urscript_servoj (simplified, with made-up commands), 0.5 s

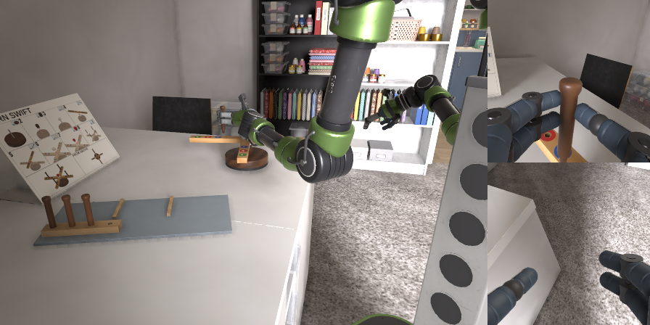R joints 31 -16 126 51 -82 63, 482 -329 146, 68 -18 -71, -26 -97 0, 59, tips 0 -39 145, 12 37 146, -12 37 146. L joints -2 7 88 72 -26 21, 740 184 201, 97 22 -7, 22 -97 -1, 11, tips 0 13 144, 12 -14 146, -12 -14 146. Torso joints 588. Base. Camera -390 728 511, 81 -45 -37, -49 -87 -1
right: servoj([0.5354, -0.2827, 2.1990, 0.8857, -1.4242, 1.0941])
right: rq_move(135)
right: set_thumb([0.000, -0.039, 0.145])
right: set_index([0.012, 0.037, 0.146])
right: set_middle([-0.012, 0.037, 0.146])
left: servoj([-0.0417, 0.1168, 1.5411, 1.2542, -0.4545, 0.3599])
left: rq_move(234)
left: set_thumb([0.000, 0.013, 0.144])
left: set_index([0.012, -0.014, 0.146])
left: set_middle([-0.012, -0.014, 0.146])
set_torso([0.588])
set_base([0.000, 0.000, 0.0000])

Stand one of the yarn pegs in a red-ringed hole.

right: servoj([0.5371, -0.2835, 2.1991, 0.8885, -1.4244, 1.0922])
right: rq_move(134)
right: set_index([0.012, 0.038, 0.146])
right: set_middle([-0.012, 0.038, 0.146])
left: servoj([-0.2016, 0.3755, 1.1934, 1.4236, -0.4448, 0.1754])
left: rq_move(255)
left: set_thumb([0.000, 0.004, 0.141])
left: set_index([0.012, -0.006, 0.144])
left: set_middle([-0.012, -0.006, 0.144])
set_base([0.000, 0.000, 0.0004])
